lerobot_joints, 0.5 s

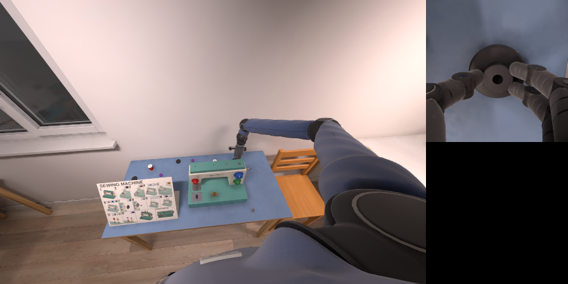R joints 60 51 -88 77 -64 -13 136, 752 -477 793, 0 0 -100, 92 -40 0, 34, tips 0 -29 176, 15 26 178, -15 28 178. Torso joints 927. Base. Head -20 45. Camera 134 -37 1745, 66 -24 -71, -34 -94 0
{"j1.pos": 59.9, "j2.pos": 50.7, "j3.pos": -87.7, "j4.pos": 76.7, "j5.pos": -64.3, "j6.pos": -13.4, "j7.pos": 136.3, "grip.pos": 22, "thumb_x.pos": 0.0, "thumb_y.pos": -29.5, "thumb_z.pos": 175.8, "index_x.pos": 15.2, "index_y.pos": 26.2, "index_z.pos": 177.6, "middle_x.pos": -15.2, "middle_y.pos": 27.5, "middle_z.pos": 177.7, "t1.pos": 926.8, "forward.pos": 0.0, "left.pos": 0.0, "turn_left.pos": 0.0, "pan.pos": -20.0, "tilt.pos": 44.9}

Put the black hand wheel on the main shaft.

{"j1.pos": 61.0, "j2.pos": 51.3, "j3.pos": -88.3, "j4.pos": 77.9, "j5.pos": -65.1, "j6.pos": -13.0, "j7.pos": 137.2, "grip.pos": 12, "thumb_x.pos": 0.0, "thumb_y.pos": -6.4, "thumb_z.pos": 167.8, "index_x.pos": 15.2, "index_y.pos": 8.2, "index_z.pos": 171.6, "middle_x.pos": -15.2, "middle_y.pos": 8.5, "middle_z.pos": 171.7, "t1.pos": 927.6, "forward.pos": 0.0, "left.pos": 0.0, "turn_left.pos": 0.0, "pan.pos": -20.0, "tilt.pos": 44.9}
